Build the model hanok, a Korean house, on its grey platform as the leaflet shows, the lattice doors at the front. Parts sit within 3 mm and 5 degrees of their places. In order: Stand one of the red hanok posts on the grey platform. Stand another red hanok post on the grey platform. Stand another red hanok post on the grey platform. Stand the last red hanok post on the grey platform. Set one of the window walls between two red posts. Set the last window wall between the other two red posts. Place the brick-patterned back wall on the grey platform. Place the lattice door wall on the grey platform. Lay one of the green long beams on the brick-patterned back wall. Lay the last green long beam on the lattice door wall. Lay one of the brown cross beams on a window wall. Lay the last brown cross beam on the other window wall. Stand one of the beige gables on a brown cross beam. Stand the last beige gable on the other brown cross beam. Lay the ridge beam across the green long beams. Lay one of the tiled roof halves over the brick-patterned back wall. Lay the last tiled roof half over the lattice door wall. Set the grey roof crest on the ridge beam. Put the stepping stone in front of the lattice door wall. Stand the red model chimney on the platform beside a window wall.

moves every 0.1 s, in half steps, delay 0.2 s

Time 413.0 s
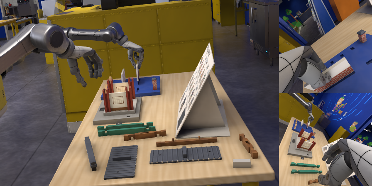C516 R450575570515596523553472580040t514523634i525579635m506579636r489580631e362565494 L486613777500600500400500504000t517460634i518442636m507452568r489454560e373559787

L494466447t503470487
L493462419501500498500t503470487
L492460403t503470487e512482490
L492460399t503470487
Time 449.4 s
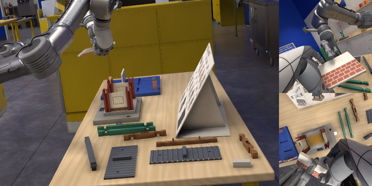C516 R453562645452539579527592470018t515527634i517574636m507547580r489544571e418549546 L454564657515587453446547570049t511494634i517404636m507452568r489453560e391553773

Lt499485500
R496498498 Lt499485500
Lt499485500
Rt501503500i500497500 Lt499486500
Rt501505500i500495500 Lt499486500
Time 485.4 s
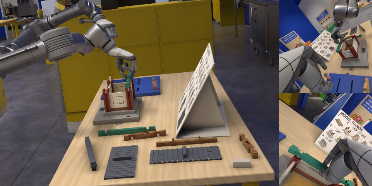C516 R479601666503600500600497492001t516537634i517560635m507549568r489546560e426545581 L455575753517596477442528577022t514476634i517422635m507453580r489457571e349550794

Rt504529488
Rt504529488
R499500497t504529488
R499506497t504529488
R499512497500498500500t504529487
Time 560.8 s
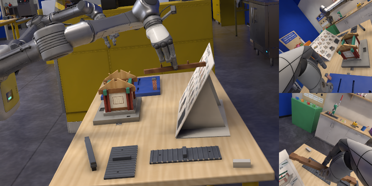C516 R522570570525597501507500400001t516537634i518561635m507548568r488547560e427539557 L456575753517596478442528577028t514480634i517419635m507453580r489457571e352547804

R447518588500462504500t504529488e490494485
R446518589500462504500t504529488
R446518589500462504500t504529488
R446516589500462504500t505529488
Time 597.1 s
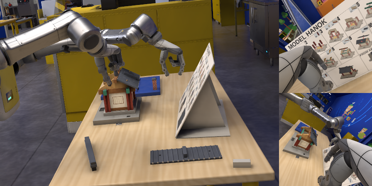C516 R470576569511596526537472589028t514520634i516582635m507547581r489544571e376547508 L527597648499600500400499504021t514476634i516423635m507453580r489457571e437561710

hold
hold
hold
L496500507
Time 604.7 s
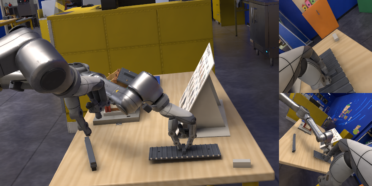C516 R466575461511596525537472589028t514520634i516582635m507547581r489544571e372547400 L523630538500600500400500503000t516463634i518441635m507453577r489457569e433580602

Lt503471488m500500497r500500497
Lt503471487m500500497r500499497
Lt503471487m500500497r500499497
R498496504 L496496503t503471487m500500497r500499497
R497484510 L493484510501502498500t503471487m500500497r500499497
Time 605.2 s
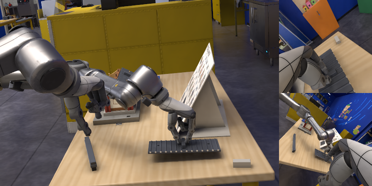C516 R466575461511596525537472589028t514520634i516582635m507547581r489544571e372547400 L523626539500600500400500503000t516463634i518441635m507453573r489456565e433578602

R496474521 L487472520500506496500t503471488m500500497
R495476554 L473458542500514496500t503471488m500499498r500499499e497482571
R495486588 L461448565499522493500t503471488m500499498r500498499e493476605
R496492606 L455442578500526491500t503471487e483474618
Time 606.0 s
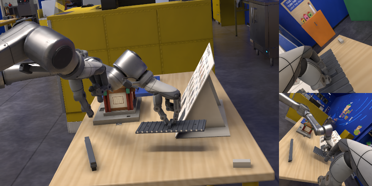C516 R466571483510596525537473589028t514520634i516582635m507547581r489544571e380546403 L514613555508600500403508522000t516463634i518441635m507452568r489453560e429571631

R494498610e559496538 L452442583502528492500t503471488
R494496610e561494543 L448448586502528492500t503471488
R495496608e563492549 L446450587505530491500t503471488
R495502604e563494553 L447452588505530491500t503471487
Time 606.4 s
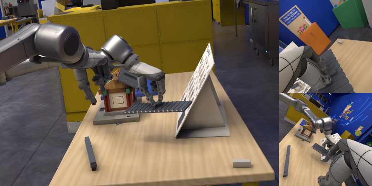C516 R465570506510596525537473589028t514520634i516582635m507547581r489544571e391545410 L504600572515599499410514542000t516462634i518441635m507452568r489453560e419565653

R494510594e555498549 L448452586505530491500t503471487
R495522561e537506533 L448454586505530491500t503471487
R498528526e517512511 L447454585505530491500t503471487
R498520504 L447452585505530491500t503471488
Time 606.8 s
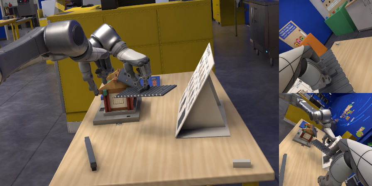C516 R465571528510596525537473589028t514520634i516582635m507547581r489544571e404543420 L494591591523597499423519560000t516463634i518441635m507452568r489453560e404560672

R498506499 L447454585506528489500t503471488
R498500499 L445462588507528490500t502471488
L445468593509530491500t502471487
L445478593510532489500t502471487
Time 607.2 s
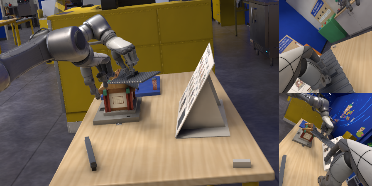C516 R464575532511596525537473589028t514520634i516582635m507547581r489544571e406544421 L483582609530595497439522576000t516462634i518441635m507452568r489453560e386554685

L445488593510530489500t502471487
L445500593510530489500t502471487
L443508592512530490500t502471488
L443514592513530489500t502471488
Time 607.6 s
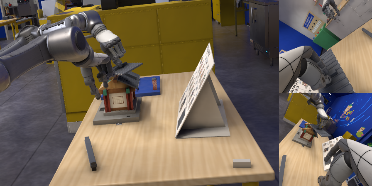C516 R465575532511596525537472589028t514520634i516582635m507547581r489544571e406544421 L472577629538593496459520589000t516462634i518441635m507452568r489453560e368551693

L445518593513530489500t502471488
L445524591513528489500t502471487
L447530588514528491500t502471487
L451538580514526491500t502471487
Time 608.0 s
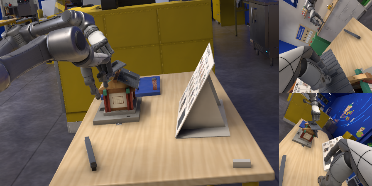C516 R465575532511596525537472589028t514520634i516582635m507547581r489544571e406544421 L460580648545589495481515597000t516463634i518441635m507452568r489453560e352548696

L458544568511520492500t502471487
L471542543507512495500t502471488
L485536519t502471488
L495520504502502501500t502471488
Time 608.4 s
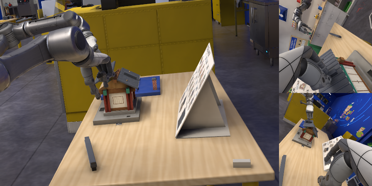C516 R465575532511596525537472589028t514520634i516582635m507547581r489544571e406544421 L451589665551586494500507600000t516462634i518441635m507452568r489453560e342545696

Lt502471487
Lt502471487
Lt502471487
Lt502471487
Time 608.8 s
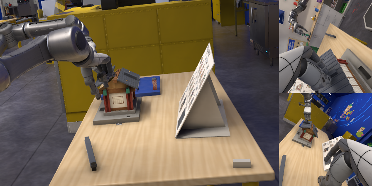C516 R465575532511596525537473589028t514520634i516582635m507547581r489544571e406544421 L449594668552585494502506600000t516463634i518441635m507452568r489453560e341545696

Lt502471488
R497500496 L497498496t502471488
R498500495 L498498495t502471488
Lt502471487
Lt502471487
Lt502471487
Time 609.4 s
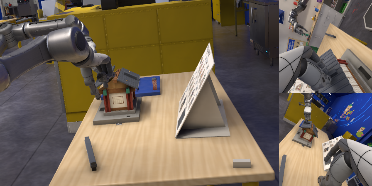C516 R465575532511596525537473589028t514520634i516582635m507547581r489544571e406544421 L449594668552585494502506600000t516463634i518441635m507452568r489453560e341545696

Lt502471487
L499498497t502471488
L500498496501502498500t502471488
L501500494t502471488
L501500494499502497500t502471487
L498498495498502499500t502471487
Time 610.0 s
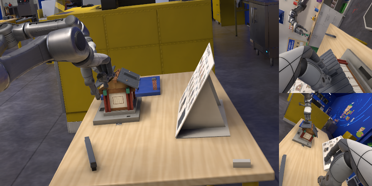C516 R465575532511596525537473589028t514520634i516582635m507547581r489544571e405544421 L450594667552585494503506600000t516462634i518441635m507452568r489453560e341545696

Lt502471487
Lt502471487
Lt502471488
Lt502471488
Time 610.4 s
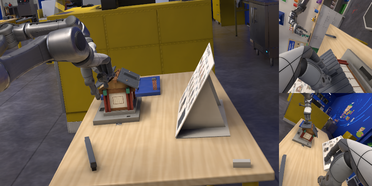C516 R465575532511596525537473589028t514520634i516582635m507547581r489544571e406544421 L450594667552585492504506600000t516462634i518441635m507452568r489453560e342545696

L501500498t502471488
L503506499499500497500t502471487
L505510498t502471487
L505510498t502471487
L504506497t502471487
Lt502471487
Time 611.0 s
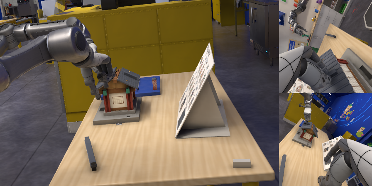C516 R465575532511596525537473589028t514520634i516582635m507547581r489544571e406544421 L451596667553584492504507600000t516463634i518441635m507452568r489453560e342546697

Lt501471488
Lt501471488
Lt501471488
R498494499 L498500499t500485495i503516494
R498486504501504503500 Lt500499500i500501500
R496494512502514505500 Lt500501500i500499500
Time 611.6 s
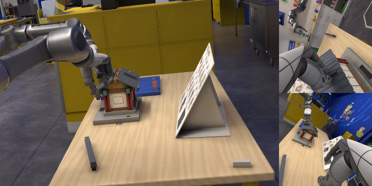C516 R465575532511596525537473589028t514520634i516582635m507547581r489544571e406544421 L452597667553584492504507600000t516463634i518441635m507452568r489453560e343547697

R496516521502524510500
R494534529502530513500 Lt500500499i500500499
R493544530503534515500 L499496497t500501499i500499499
R493550530503534515500 Lt499504500i499495500m500500501r500500501
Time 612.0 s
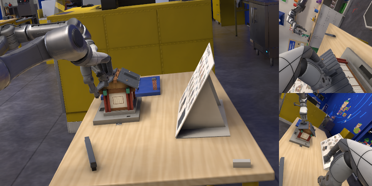C516 R464576534509596525547474584028t514520634i516582635m507547581r489544571e406543423 L451597667553584492504507600003t516465634i517439636m507452568r489453560e343547697

R492556532502534514500 L496494498t499508500i499489499m500500502r500502505
R492560532502534514500 Lt498510501i499487500m500501508r500501505
R495558531502534514500 L496494498t498510500i499488500m500501505r500501506
R493560530502534514500 L492484498t498510500i499489500m500503505r500501505
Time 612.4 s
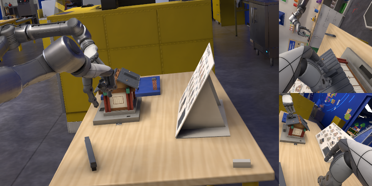C516 R463587541504597525569480570028t514520634i516582635m507547581r489544571e412547427 L452597667553584492504507600009t515468634i517434635m507452569r489454562e343547697

R493560530500534513500e537534542 L485468499t499506500i500493500m500501504r500502505
R488564528500534513500 L481456515497496505500t499502500m500500506r500502504
R482568526500534513500 L485452542490488515500
R479576523500534513500 L490454562485482524500
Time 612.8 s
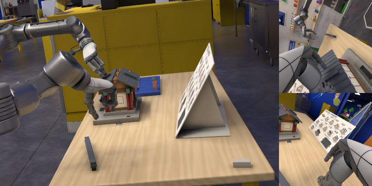C516 R462600548499597525586488550028t514520634i516582635m507547581r489544571e420555435 L450593667553584492504507600027t514480634i516419635m507454576r489456569e341545696

R475580521500532513500 L491456570482480526500
R477570513499522511500 L491458570482478526500
R487552504498510504500e510532519 L490460571483478527500e536510501
R494532499499504502500 L490460571485478528500
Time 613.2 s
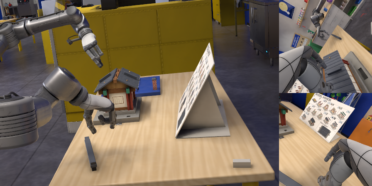C516 R458616554495597526596498527028t514520634i516582635m507547581r489544571e426566444 L447584679542590489491516598028t514480634i516418635m507453580r489457571e342545696

L490460571483478527500
L490464571483478527500
L490470571484478526500
L492488554488482523500
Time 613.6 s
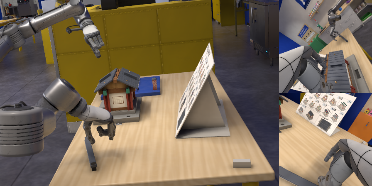C516 R456624554494597525598500522028t514520634i516582635m507547581r489544571e428571446 L445576694526595482472525593028t514480634i516418635m507453580r489457571e349547696

L493512530493490514500
L496520512499496506500
L496510503501498503500
R498498499
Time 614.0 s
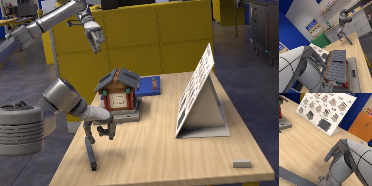C516 R457624555494597525598500522028t514520634i516582635m507547581r489544571e428571446 L443574706514596475457528586028t514480634i516418635m507453580r489457571e358550695

hold
L499498497
B496499500
B485498500
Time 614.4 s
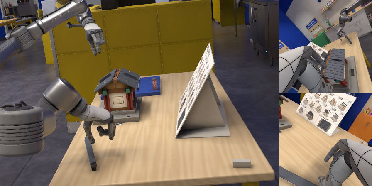C516 R457624555494597525598500522028t514520634i516582635m507547581r489544571e428571446 L443575706513596476456528585028t514480634i516418635m507453580r489457571e358550695

B474498500
B471498500
B479498500
hold
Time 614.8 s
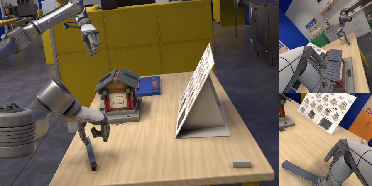C516 R449624554494597525598500522028t514520634i516582635m507547581r489544571e422571445 L435575705513596476456527586028t514480634i516418635m507453580r489457571e352550695

hold
hold
L494496499
hold
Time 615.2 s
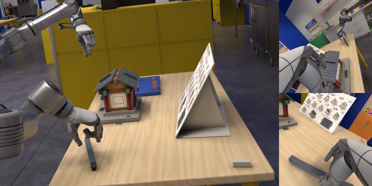C516 R446624553494597525598501522028t514520634i516582635m507547581r489544571e417571445 L433576705512596476456527586028t514480634i516418635m507453580r489457571e348551694

hold
hold
hold
hold
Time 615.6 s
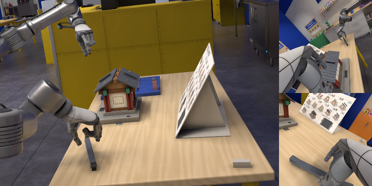C516 R445623553494597525598500522028t514520634i516582635m507547581r489544571e417571445 L431575705513596476456528585028t514480634i516418635m507453580r489457571e347550694

hold
R496506498t501503500i500496500
R498518499t501504500i500495500
R498532499t501504500i500495500
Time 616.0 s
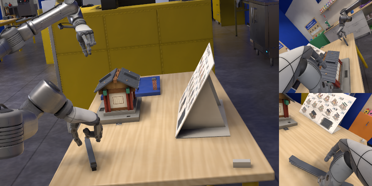C516 R446624553494597525598500522028t514520634i516582635m507547581r489544571e417571445 L432575705513596476456527585028t514480634i516418635m507453580r489457571e347550694

R498540499t501504500i500495500
R496536498501500498500i500495500
R496524498t501503501i500495500
R497512496t501503501i500495500
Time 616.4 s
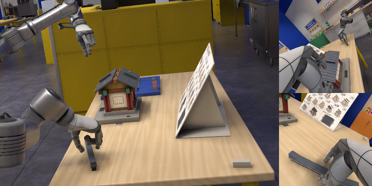C516 R446631553494597525598500522020t514525634i517575636m507547581r489544571e417576445 L432575705513596476456527585028t514480634i516418635m507453580r489457571e347550694

R499502497t501504500i500495500
Rt501505500i500495500
Rt501505500i500494500
Rt501504500i501494500
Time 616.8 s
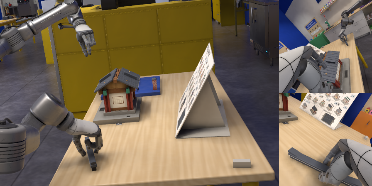C516 R445633553495597525598500522013t515529634i517569636m507547581r489544571e416579445 L432575705513596476456527585028t514480634i516418635m507453580r489457571e347550694

Rt501505500i501494500
Rt501506499i501494498m500500499
R498496499t502517494i503483493m500500497r500500497
R498484499t503528489i505473487m500500496
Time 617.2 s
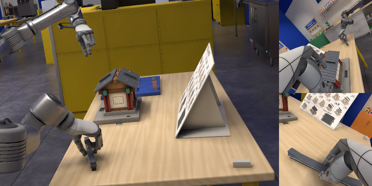C516 R446633553495597525598500522008t515532635i517565636m507547581r489544571e416579445 L432575705513596476456527585028t514480634i516418635m507453580r489457571e347550694

R498470499t503531487i505470486r500500497
R498464499t503531487m500500497r500500497e504468505
R499464497t503531488m500500497r500500497
R499476497t503530488m500500497r500500497
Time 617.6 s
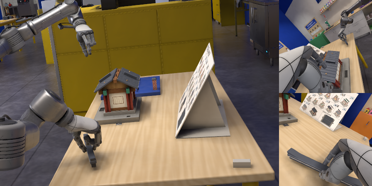C516 R445629553495597525598500522005t516534634i517563635m507547577r489544568e417577445 L432575705513596476456527585028t514480634i516418635m507453580r489457571e347550694

Rt503530488m500500497r500501497
Rt503530488m500500497r500501497
Rt503530488m500500497r500501497
Rt503530488m500500497r500501497
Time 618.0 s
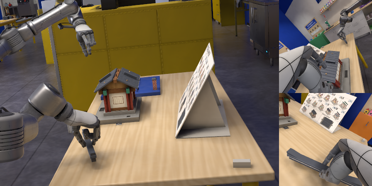C516 R446626553495597525598500522005t516534634i518564635m507548573r489544564e417573445 L432575705513596476456528585028t514480634i516418635m507453580r489457571e348551694

Rt503530488m500500497 B504505500
Rt503530488m500501497r500501499 B511515500
Rt503530488r500501499 B519526500
Rt503530488 B526535500
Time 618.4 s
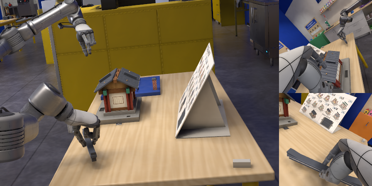C516 R446625554495597526598499522005t516534634i518564635m507548569r489546561e417573445 L432574706513596476456527586028t514480634i516418635m507453580r489457571e348551694

Rt503530488 B532542500
Rt503530488 B536547500
Rt503530488 B538550500
Rt503530488 B539550500
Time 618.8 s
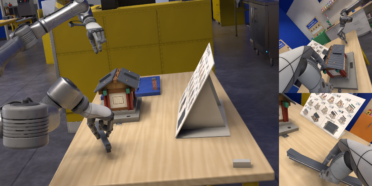C516 R458626571495597525598500522006t516534634i518564635m507549568r489546560e427573460 L444576722513596476456527585028t514480634i516418635m507453580r489457571e359551709

Rt503530488 B537548500
Rt503530488 B533543500
Rt504530488 B528537499
Rt504530488 B522529500
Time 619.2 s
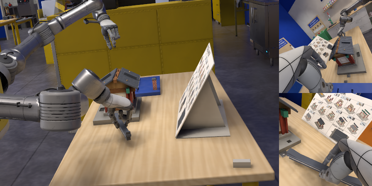C516 R474626592495597525598500522006t516534634i518564635m507549568r489546560e443573481 L460576744513596475456528585028t514480634i516418635m507453580r489457571e374551730

Rt504530488 B514519500
Rt504530488
Rt504530488
Rt504530488
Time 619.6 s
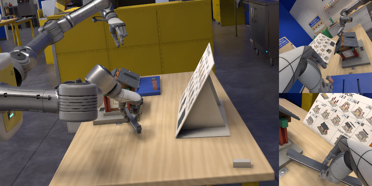C516 R481626603495597525598500522006t516534634i518564635m507549568r489546560e452573494 L468576755512596475456528585028t514480634i516418635m507453580r489457571e382551743

Rt504530488
Rt504530488
Rt504530488
Rt504530488
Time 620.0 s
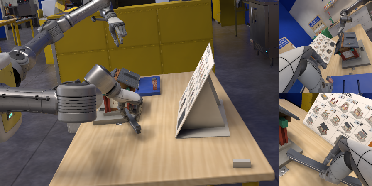C516 R481626603495597525598500522006t516534634i518564635m507549568r489546560e452573494 L467575754513596476456527586028t514480634i516418635m507453580r489457571e383551744

Rt504530488
Rt504530488
Rt504530488
R498496499t504530488
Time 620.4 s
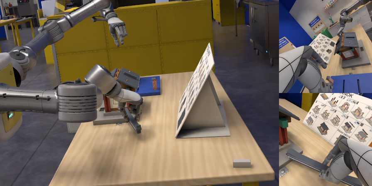C516 R481626603495597525598500522006t516534634i518564635m507549568r489546560e452573494 L467575754513596476456527586028t514480634i516418635m507453580r489457571e383551744

R498480499t504530488
R497460501t504530488
R495430504t504530488
R496404507500502500500t504530488
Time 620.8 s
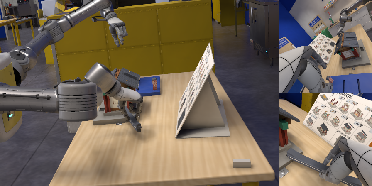C516 R481623603495597526598500522006t516534634i518564635m507549568r489546560e452572494 L467575755513596476456527586028t514480634i516418635m507453580r489457571e383551744

R496388512t504530488e499418515
R495386513t504530488e495414518
R494386515500502500500t504530488e494418524
R492392523500504500500t504530488
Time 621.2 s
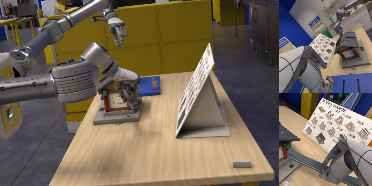C516 R480603605495597526598499521006t516534634i518564635m507549568r489546560e452559496 L467575755513596476456527586028t514480634i516418635m507453580r489457571e383551744

R485414551498508499500t504530488
R479444579497510501500t504530488
R477468601497512501500t504530488
R475482609500514500500t504530488e516470626
